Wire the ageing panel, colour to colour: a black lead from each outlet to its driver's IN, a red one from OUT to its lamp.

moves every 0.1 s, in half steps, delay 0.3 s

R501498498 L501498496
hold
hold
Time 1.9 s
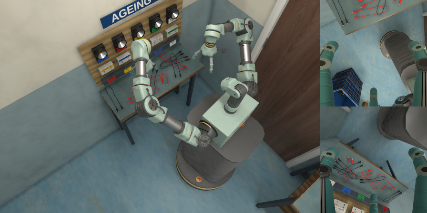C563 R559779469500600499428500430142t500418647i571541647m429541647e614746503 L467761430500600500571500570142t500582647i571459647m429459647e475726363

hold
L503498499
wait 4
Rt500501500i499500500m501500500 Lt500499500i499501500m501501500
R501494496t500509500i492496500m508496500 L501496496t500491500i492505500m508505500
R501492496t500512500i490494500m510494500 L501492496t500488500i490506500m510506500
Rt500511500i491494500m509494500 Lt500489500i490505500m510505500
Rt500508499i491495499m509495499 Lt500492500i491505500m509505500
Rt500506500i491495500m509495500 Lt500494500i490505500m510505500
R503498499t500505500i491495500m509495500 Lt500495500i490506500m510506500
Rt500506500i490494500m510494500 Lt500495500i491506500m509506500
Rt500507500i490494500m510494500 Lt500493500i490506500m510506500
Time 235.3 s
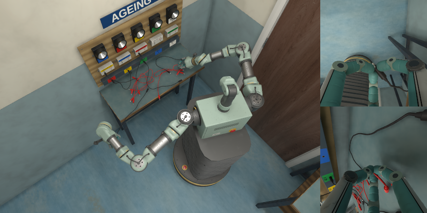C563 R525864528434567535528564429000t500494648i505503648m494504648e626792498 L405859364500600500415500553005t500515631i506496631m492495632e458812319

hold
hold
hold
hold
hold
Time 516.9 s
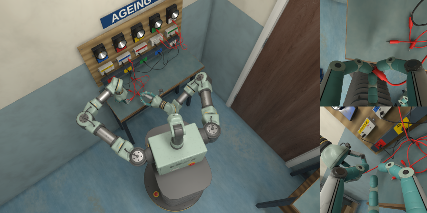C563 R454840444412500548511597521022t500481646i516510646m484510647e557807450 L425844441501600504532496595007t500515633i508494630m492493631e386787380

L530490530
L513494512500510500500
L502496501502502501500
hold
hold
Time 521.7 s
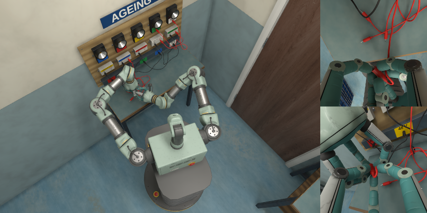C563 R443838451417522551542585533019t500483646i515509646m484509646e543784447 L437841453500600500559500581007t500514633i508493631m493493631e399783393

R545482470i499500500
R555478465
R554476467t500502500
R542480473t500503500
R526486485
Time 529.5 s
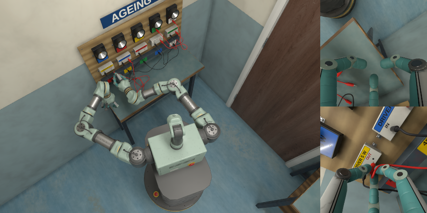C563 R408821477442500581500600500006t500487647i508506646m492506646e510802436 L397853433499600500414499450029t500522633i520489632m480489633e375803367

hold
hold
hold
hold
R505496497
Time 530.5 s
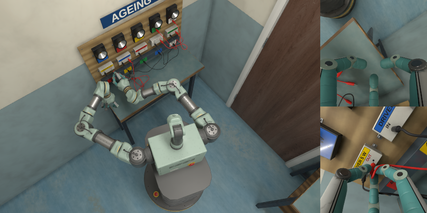C563 R408821478441500581500600500006t500487647i508506646m492506646e510802436 L397853433500600500414499450029t500522633i520489632m480489633e375803367

hold
hold
hold
hold
hold
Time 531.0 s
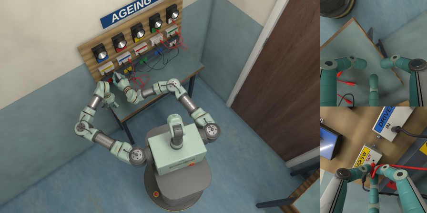C563 R408821478441500581500600500006t500487647i508506646m492506646e510802436 L397853433500600500414499450029t500522633i520489632m480489633e375803367

hold
hold
hold
R504498499
hold
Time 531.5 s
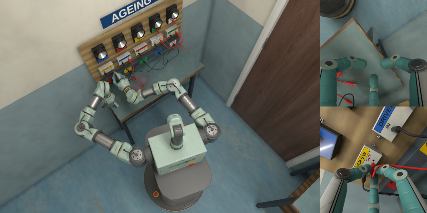C563 R408821478441500581500600500006t500487647i508506646m492506646e510802436 L397853433500600500414499450029t500522633i520489632m480489633e375803367

hold
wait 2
Rt500515493i483489489m517489489
Rt500521487i476485481m524485481
Rt500522487m525485480
Ri476484481
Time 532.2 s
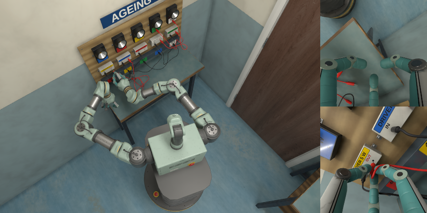C563 R408821478441500581500600500006t500487647i508506646m492506646e510802436 L397853433500600500414499450029t500522633i520489632m480489633e375803367

hold
hold
R499496502498494499500
R496496507498490499500
R494496513
R491496514
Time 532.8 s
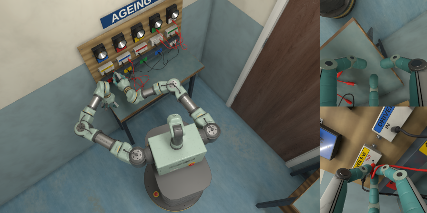C563 R408821478441500581500600500005t500487646i507506646m492506646e510802436 L397853433500600500414499450029t500522633i520489632m480489633e375803367

R491496514500498500500
R491496514
R490498518
R488500524
R487500527
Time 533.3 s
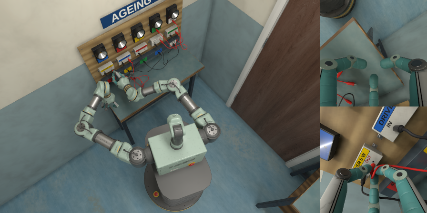C563 R406821481438501578501600499005t500487646i507506646m492506646e510801436 L397853433500600500414499450029t500522633i520489632m480489633e375803367

R487500529
R490500526
R491500520
R501498503
R508494494e503494503
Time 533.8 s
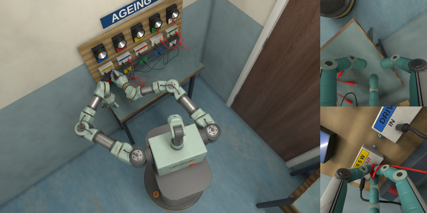C563 R404822483437501578501600500005t500488646i507506645m493506645e508802435 L398853433499600500414499450029t500522633i520489632m480489633e375803367

R509494492e501492503
hold
hold
hold
hold
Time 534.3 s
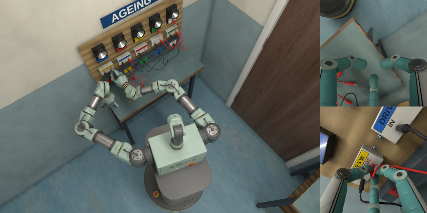C563 R403822484437501578501600499005t500487646i507506646m493506645e508801435 L397854433500600500414500450029t500522633i520489632m480489633e375803367

hold
hold
hold
hold
hold
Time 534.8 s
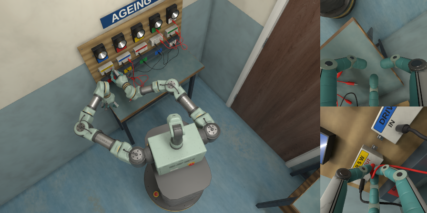C563 R403822484438501578501600499005t500487646i507506646m493506646e508801435 L397853433500600500414499450029t500522633i520489632m480489633e375803367

hold
hold
hold
hold
hold
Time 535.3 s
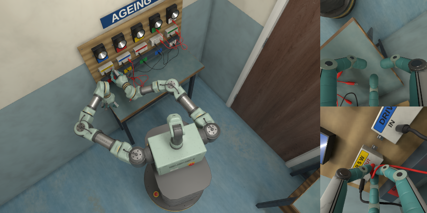C563 R403822484438501578501600499005t500487646i507506646m493506646e508800435 L397853433500600500414499450029t500522633i520489632m480489633e375803367

hold
hold
hold
hold
hold
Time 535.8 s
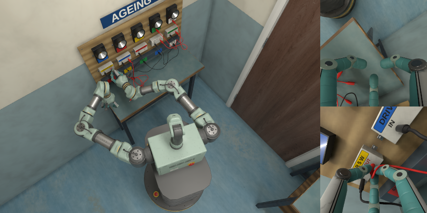C563 R403822484438501578501600499005t500487646i507506646m493506646e508800435 L397853433500600500414499450029t500522633i520489632m480489633e375803367

hold
hold
hold
hold
hold
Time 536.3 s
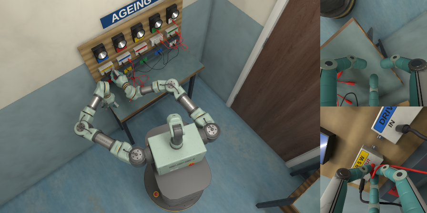C563 R403822484438501578501600499005t500487646i507506646m493506646e508800435 L397853433500600500414499450029t500522633i520489632m480489633e375803367

hold
hold
hold
Rt500521488i477485481m523485482
Rt500514492i484489488m516489488
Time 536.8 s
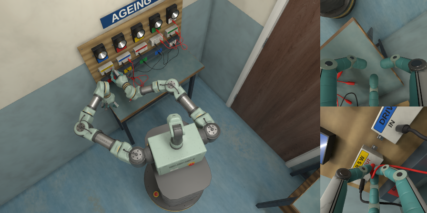C563 R403822484438501578501600499005t500487646i507506646m493506646e508800435 L397853433500600500414499450029t500522633i520489632m480489633e375803367

Rt500503498i498497497m502497497
Rt500496500i508502501m493502501
Rt500495500i509503501m492503501
Ri509503501m492502501
Rm496501501
R503498499i505502501m499500500
Rt500501500m501500500
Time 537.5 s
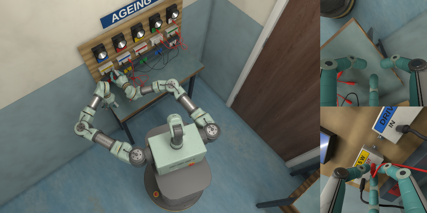C563 R404821483438501578501600499016t500483646i513508646m486508646e508800435 L397853433499600500414499450029t500522633i520489632m480489633e375803367

Ri503501501
R505498497
R508496494i502501501
R513498485t500498500i503502501m499501500
R524496470
R538496451
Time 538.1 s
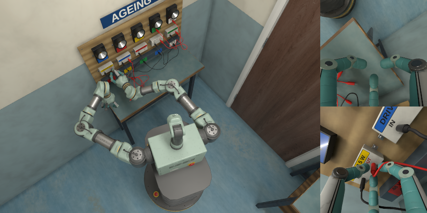C563 R404821483438501578501600499020t500483646i517509646m485509647e509801435 L397853433500600500414499450029t500522633i520489632m480489633e375803367

R556496429i501500500
R566498412i498499499
R575498402e542518526
R584500400503498499500e543520522 L504498499
R595508412505494497500e559520527 L511500506
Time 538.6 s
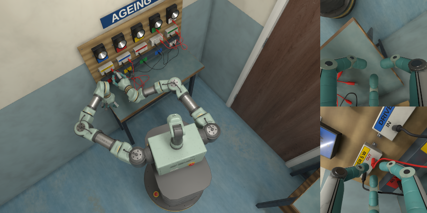C563 R410821474437501578501600499024t500481646i519511647m484510647e515801439 L397853433500600500414499450029t500522633i520489632m480489633e375803367

R606516430508490494500 L522502515
R621528456511484491500i499500500 L543508530500502500500
R633536477514478488500 L561514544500504500500
R642544490517474486500e640480534 L582520559500506500500
R642546494517472486500 L594524567500506500500
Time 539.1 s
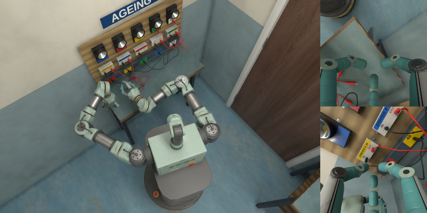C563 R427823457435501576502600501023t500481646i517510646m484510647e525805444 L398854434500600500414500450029t500522633i520489632m480489633e376803368

R633544496517474486500 L601526572502506501500
R616536497514478488500 L599526571502506501500
R585526495511484491500 L592524567502506501500
R556518497506488494500 L580520559500506500500
R528508496 L558514541
